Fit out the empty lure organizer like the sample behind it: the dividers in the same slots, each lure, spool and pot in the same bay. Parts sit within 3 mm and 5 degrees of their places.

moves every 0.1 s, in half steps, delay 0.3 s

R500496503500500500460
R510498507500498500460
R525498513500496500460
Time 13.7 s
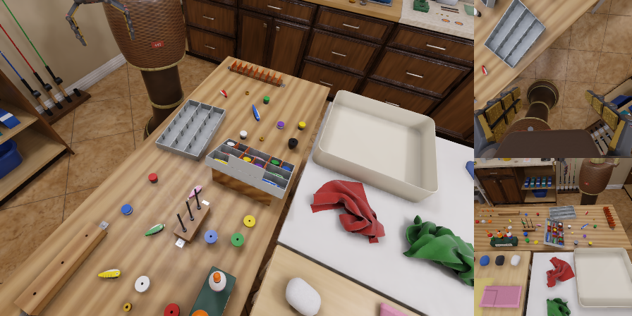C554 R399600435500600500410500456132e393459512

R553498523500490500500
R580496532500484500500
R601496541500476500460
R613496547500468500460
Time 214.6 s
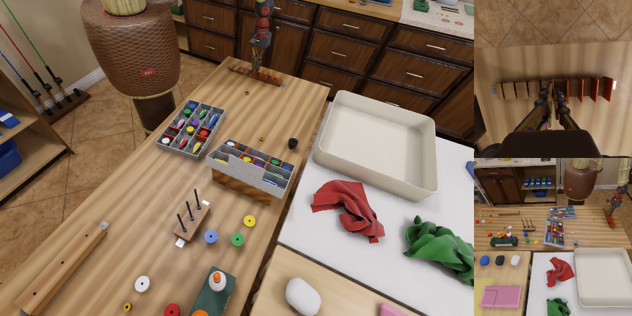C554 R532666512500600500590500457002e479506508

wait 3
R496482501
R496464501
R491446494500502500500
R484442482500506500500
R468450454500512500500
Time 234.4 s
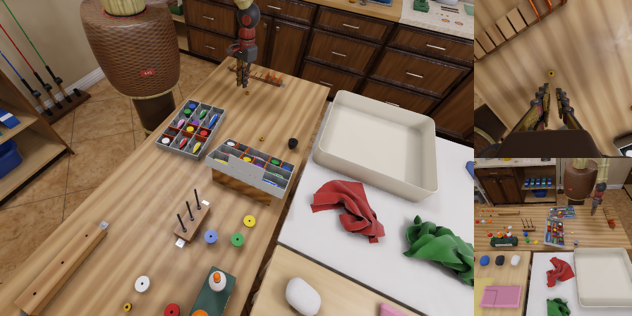C554 R516658471500600499563500422013e469496483

R576498588502468499500
R568500579502476499500
R558500566502482499500
R538504547
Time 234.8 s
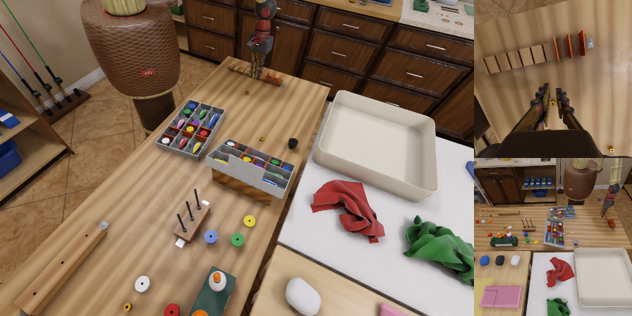C554 R532658490499600499583500445013e476500495

R525504529
R508504514
hold
hold
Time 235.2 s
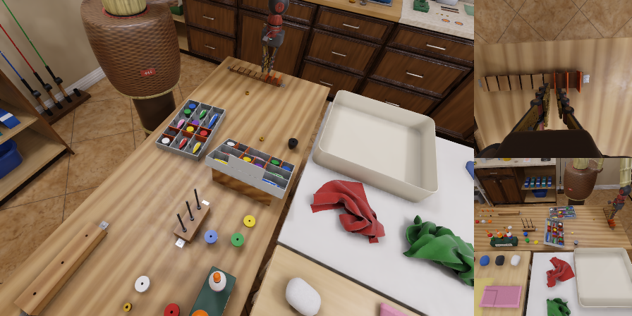C554 R545659503499600499590500457013e482506503

hold
hold
R497510500
R497524500
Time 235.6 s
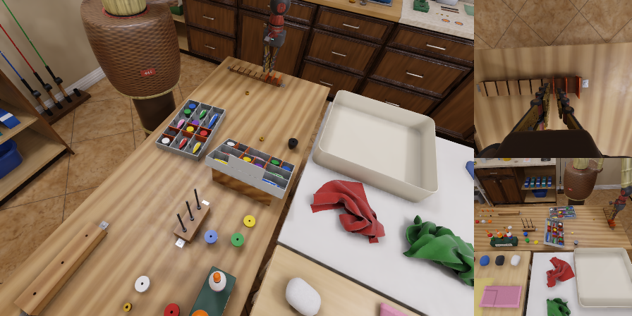C554 R546660505500600500590500456013e482507504

R496528501
R498518501
R496508501
R496500501
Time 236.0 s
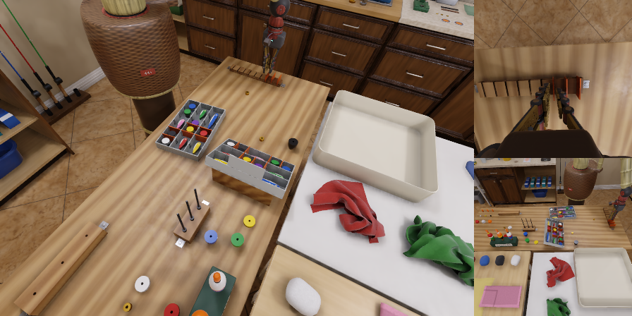C554 R546662505500600500590500456013e483509504

hold
R498494501499500498487
hold
R498498501
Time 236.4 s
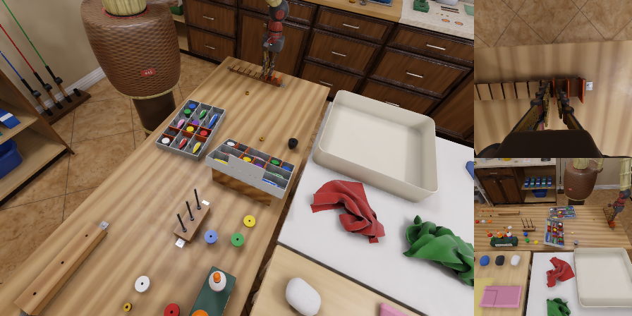C554 R546666505500600500590500456013e484511504

R497498500
hold
hold
hold
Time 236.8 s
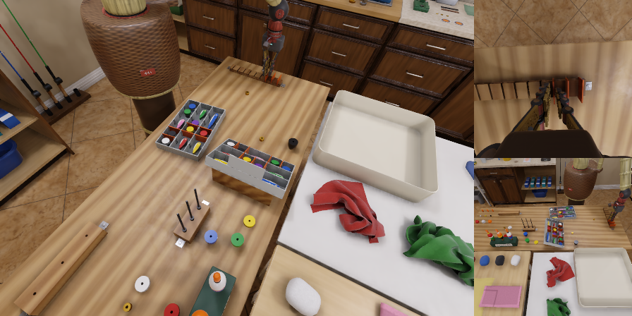C554 R546666505500600500590500456011e484511504

hold
hold
hold
hold
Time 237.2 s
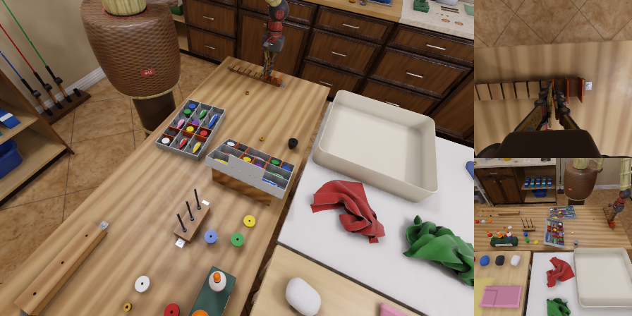C554 R546666505500600500590500456002e484511504

hold
R497480502
R496462501
R488446494500502500500
R477442483501506502500
R455450464501514502500
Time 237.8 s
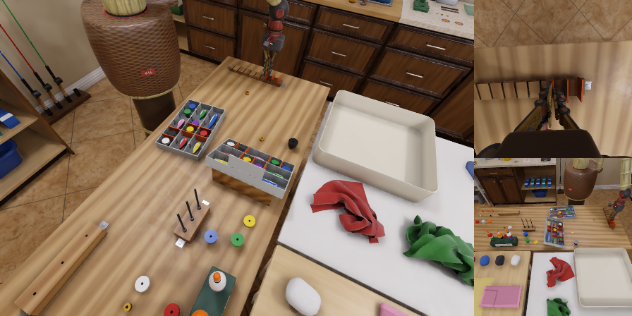C554 R546664505500600499590500456002e484511504

R432462446501522502500
R412478431500530500500
R408486425500536500500
R402494424498542501500
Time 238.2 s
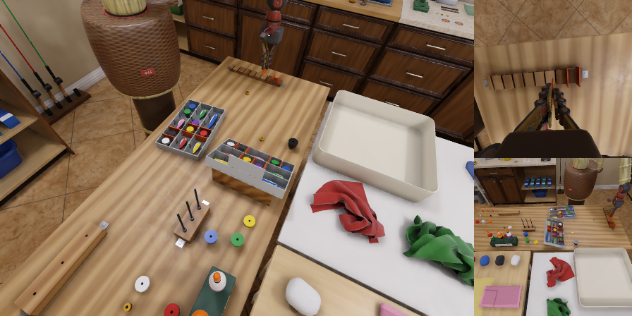C554 R540654500500600500587500451002e479501502

R405496424498546501500
R406498426498548501500
R406498426498550501500
R407498427498552501500
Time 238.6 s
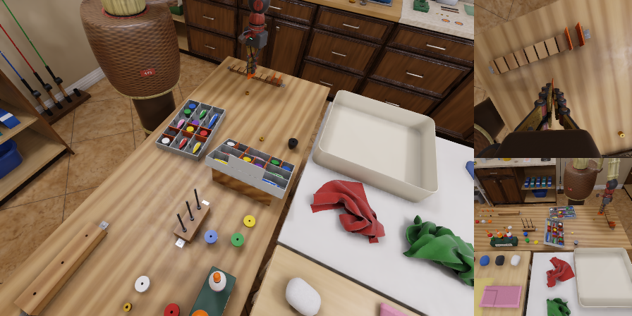C554 R522652485501600501571500430002e470493492

R409496426498552501500
R409496426498552501500
R409496426500552503500
R406498426500550503500
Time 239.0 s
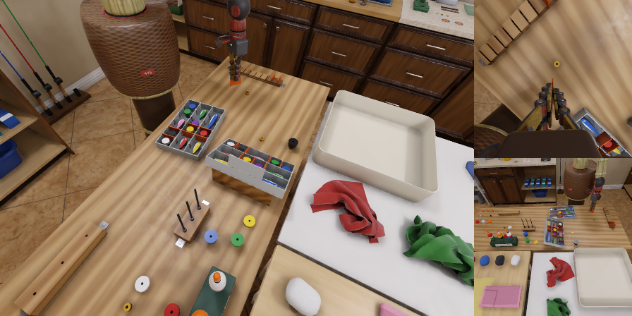C554 R503652469501600500542500409002e462488482

R408498425498548501500
R405498424498546501500
R404496423498544501500
R402498421498540501500
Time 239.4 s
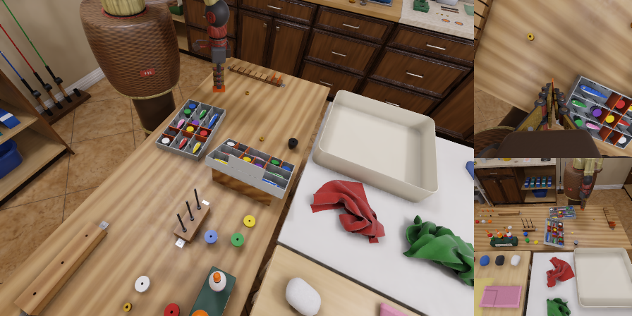C554 R487652456500600501512501401002e453485472

R405502421498536501500
R414508430498528501500
R428512442497520502500
R451518462
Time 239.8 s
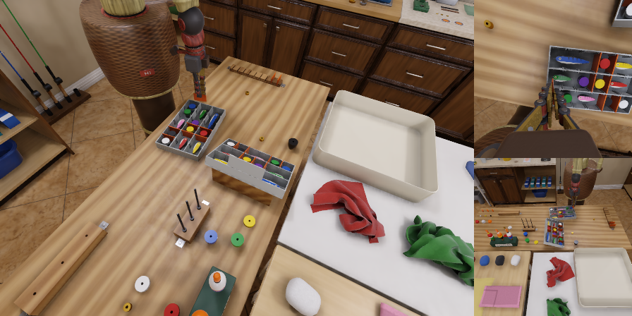C554 R466652438501600501478501402002e442484460

R473520478
R488514491
R495502496500500500500
hold
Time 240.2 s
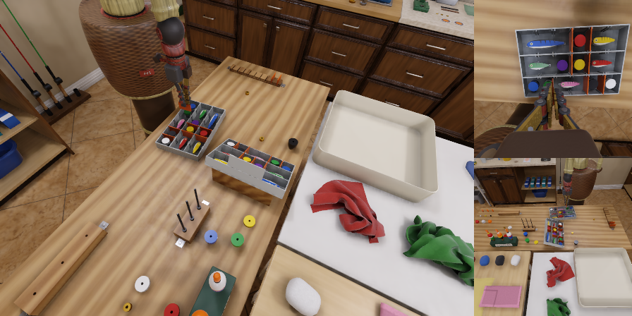C554 R453656428500600500466500406002e434486450

R497496500
hold
hold
hold
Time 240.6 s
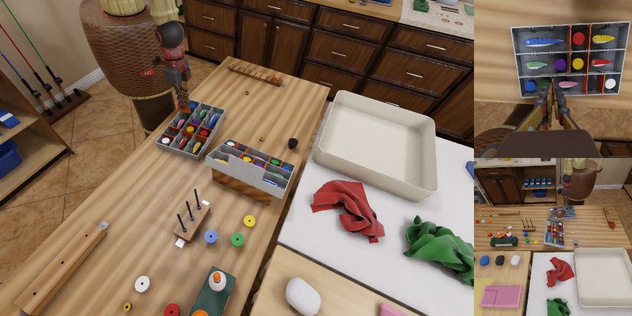C554 R452657427500600500466500406002e434487448

R500498500
hold
hold
hold
R498498501
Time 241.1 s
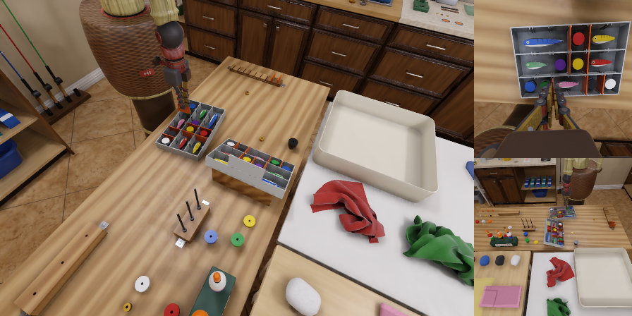C554 R453657427500600500466500406002e434488448

R498500501
R498504501
R498504501
R497506502
R497506502
R497508502
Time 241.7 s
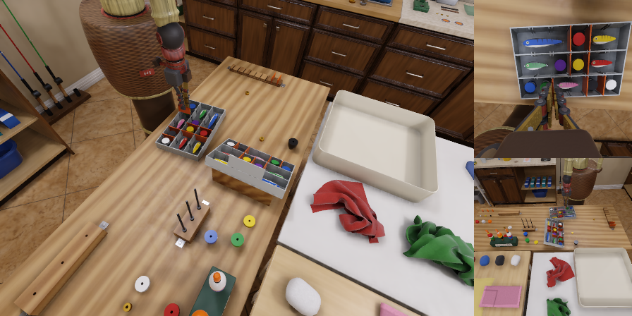C554 R453658427500600500466500406002e435488448

R498506501
R497508502
R498508501
R498496501
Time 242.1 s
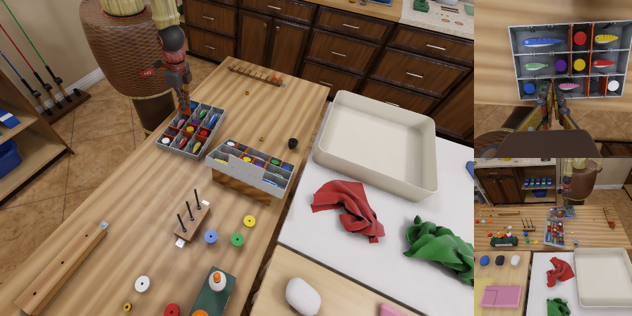C554 R453660427500600500466500406002e436490447

hold
hold
hold
hold
